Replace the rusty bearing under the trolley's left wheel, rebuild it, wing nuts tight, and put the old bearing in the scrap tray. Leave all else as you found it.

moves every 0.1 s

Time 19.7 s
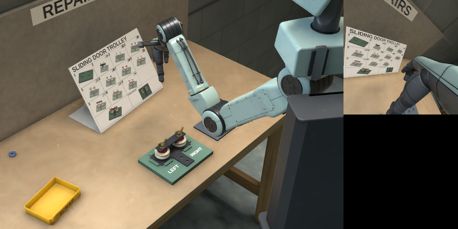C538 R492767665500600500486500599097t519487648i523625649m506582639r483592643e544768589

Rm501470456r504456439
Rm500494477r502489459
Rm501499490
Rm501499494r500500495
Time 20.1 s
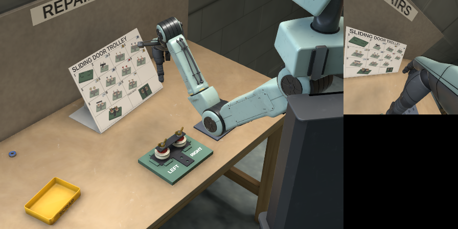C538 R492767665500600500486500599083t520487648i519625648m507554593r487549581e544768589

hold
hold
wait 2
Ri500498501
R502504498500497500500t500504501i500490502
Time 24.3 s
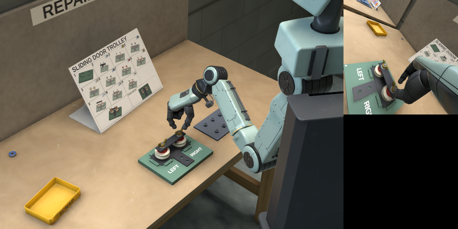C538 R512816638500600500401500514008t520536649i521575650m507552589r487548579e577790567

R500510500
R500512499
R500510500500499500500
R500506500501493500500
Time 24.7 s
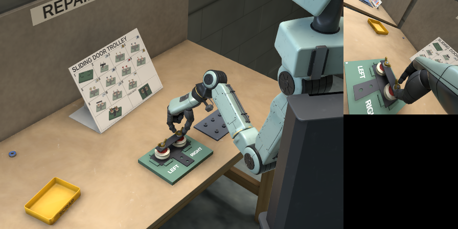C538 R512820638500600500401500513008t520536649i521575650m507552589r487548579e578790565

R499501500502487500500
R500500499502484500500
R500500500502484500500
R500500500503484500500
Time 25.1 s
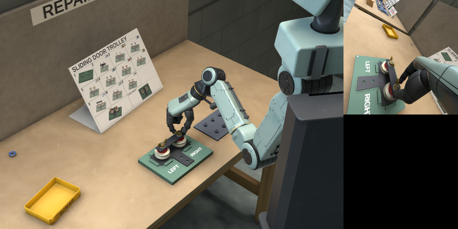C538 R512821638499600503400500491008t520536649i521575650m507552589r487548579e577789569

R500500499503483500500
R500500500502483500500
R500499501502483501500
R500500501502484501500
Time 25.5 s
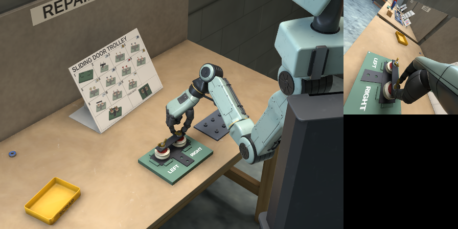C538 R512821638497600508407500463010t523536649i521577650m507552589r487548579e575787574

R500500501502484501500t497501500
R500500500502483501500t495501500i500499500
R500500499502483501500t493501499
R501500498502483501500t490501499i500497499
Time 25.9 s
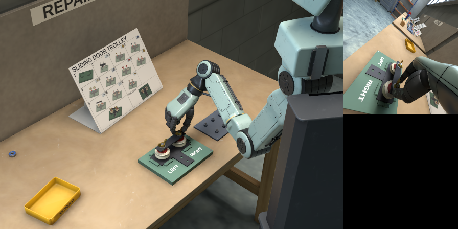C538 R512821638493599510419500442010t525536649i520578651m507552589r487548579e573785578

R501500498501484502500i500496499
R501500498501489501500t489502499
Ri500497499
Rt493502499
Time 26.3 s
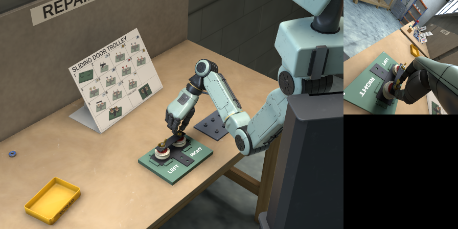C538 R512821637491599510427500432008t516536648i521575650m507552589r487548579e571783581

hold
Rt498502500
Rt499502500
R500500501499501499500t500499500i500503501
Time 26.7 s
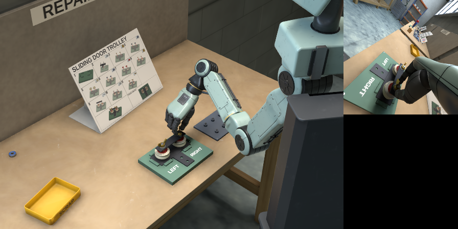C538 R512821638491599510427500432007t516537649i521575650m507552589r487548579e571783581

R500499502495505496500t501494500i499507501
R501499503491511493500t501489499i499510500
R504499502492515494500t503490500i499509500
R506500500496517497500t503494500
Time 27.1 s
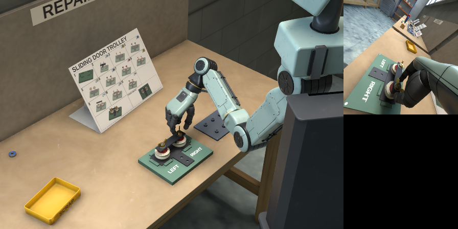C538 R513821638500600500416500446022t518527648i520585650m507552589r487548579e571782583

R506500497499517499500
R506499494500515500500
R509499492500513500500
R512500492500513500500
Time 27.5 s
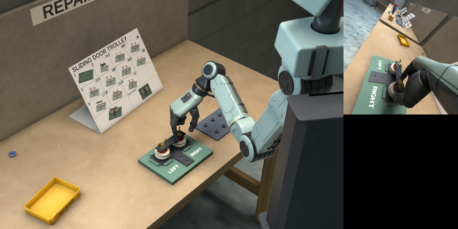C538 R517820636500600500406500466025t519526648i520588650m507552589r487548579e575786576

R517501495500513500500
R521501499500513500500
R519500509500513500500i500496499
R513500518500513500500i500495499
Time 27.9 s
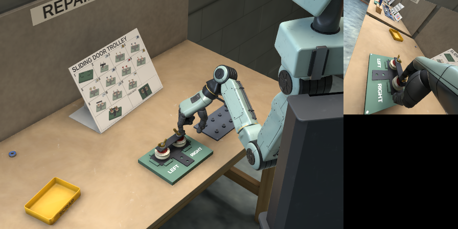C538 R524820637500600500401500486026t519525648i520589650m507552589r487548579e580789569

R499500522500513499500t500501500i499494499
R486500520500513499500
R477500509500513500500
R474500494501513500500
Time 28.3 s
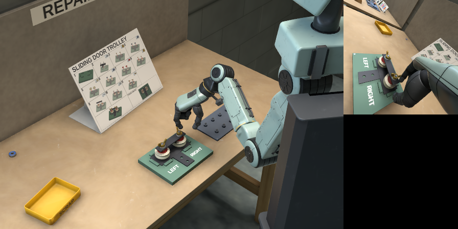C538 R518820643500600499400500506021t519526648i520581649m507552589r487548579e579789571

R479500481501513500500i498503500
R488500472501513500500i498504500
R502500470501513500500i498504500
R514500474500513500500i499503500
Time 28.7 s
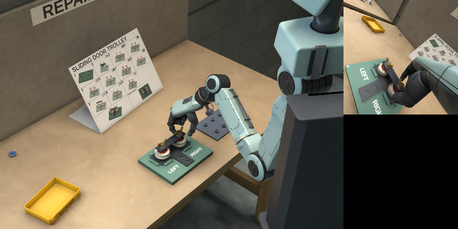C538 R516820633500600500404500526024t519527648i519589650m507552589r487548579e581792559

R522500485499513500500
R525500498500512500500
R520500513500507500500i500494500
R511501524
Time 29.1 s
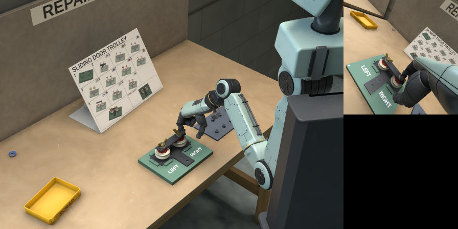C538 R524820633500600500408500539024t519526648i520587650m507552589r487548579e585794552

R497500527i499494500
R484500522
R476500509
R473500495i498504500
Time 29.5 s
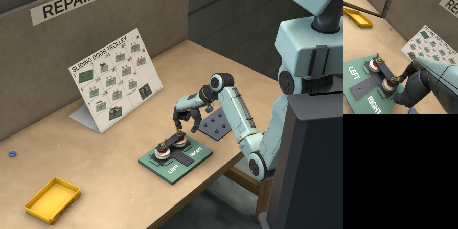C538 R519820640500600499408500539021t519526648i520581650m507552589r487548579e581792560

R480500483i498505500
R491499475
R506499475i498503500
R517500480i499500500
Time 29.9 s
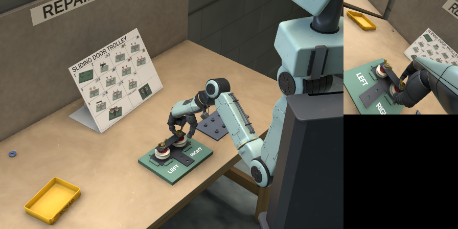C538 R515820632500600500408500540024t519527648i519589650m507552589r487548579e582793554

R524500492
R525500505
R518500518i500494499
R508500526i500494499
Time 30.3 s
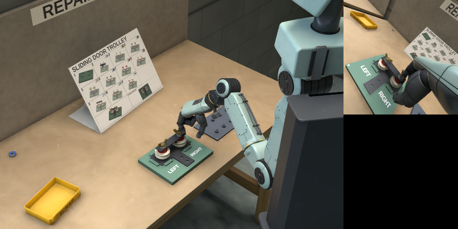C538 R524820634500600500408500539023t519526648i520587650m507552589r487548579e585794552

R495500526i499495499
R482500521
R475500508
R474500493i498504500
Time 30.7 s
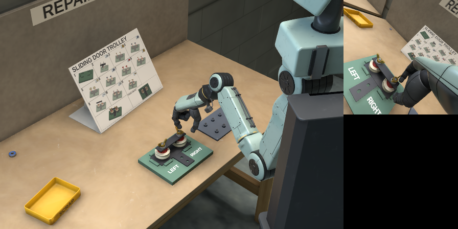C538 R518820640500600499408500539021t519526648i520581649m507552589r487548579e581792560

R482499481i498505501
R494499474i498505501
R508499476
R519500482
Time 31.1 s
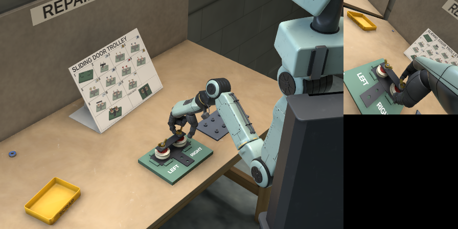C538 R515819631500600500408500540025t519527648i519589651m507552589r487548579e583793554

R525500495
R524500508i499495499
R516500519i500494499
R505500526i500494499
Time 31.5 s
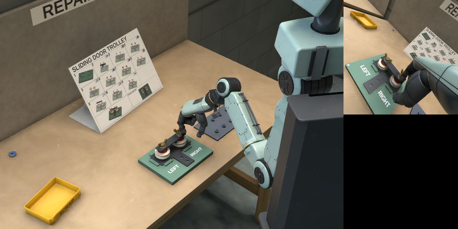C538 R524819634500600500408500539023t519526648i519586650m507552589r487548579e585794552

R492500526
R481500519
R475500505
R475500491i498504500
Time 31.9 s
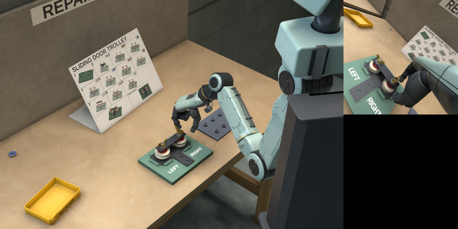C538 R517819640500600499408501539021t519526648i520582649m507552589r487548579e581792560

R483499483i498505500
R494499481
R502499484i498502500
R504500488
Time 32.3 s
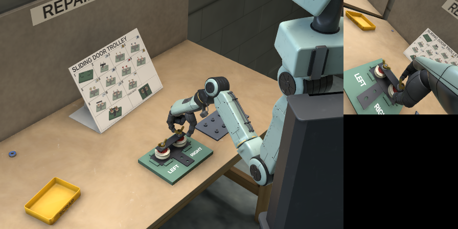C538 R514819633500600500408500540024t519527648i519588650m507552589r487548579e582793556

R502501497i499499500
R499504504i499497500
R496505511i500498500
R494505513
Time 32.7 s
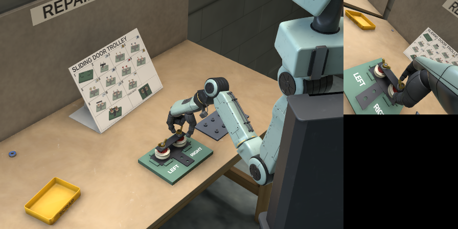C538 R513821635500600500408500539024t519526648i519588650m507552589r487548579e581793556

R495504512
R496503509
hold
hold
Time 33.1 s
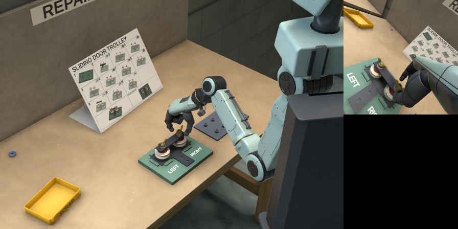C538 R512822638500600500408500539024t519526648i519587650m507552589r487548579e580792559

hold
Rt500502500i500497500
Rt500504500i500495500
hold
Rt500503500i500495500
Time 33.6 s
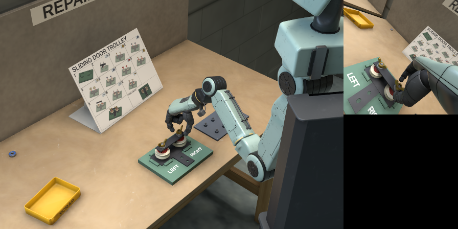C538 R512822638500600500408500539019t519530648i520584650m507552589r487548579e580792559

Rt500503500i500495500
Rt500503500i501495500
Rt500503500i501495500
Rt500503500i501495500
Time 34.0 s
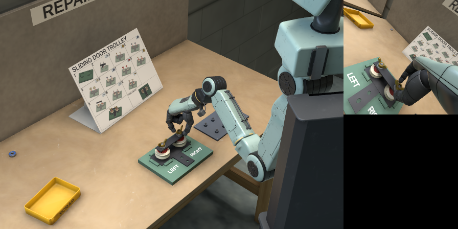C538 R512822638500600500408500539013t519533648i521579650m507552589r487548579e580792559

Rt500503500i500495500
Rt500504500i500495500
Ri500495500
Rt500504500i501495500
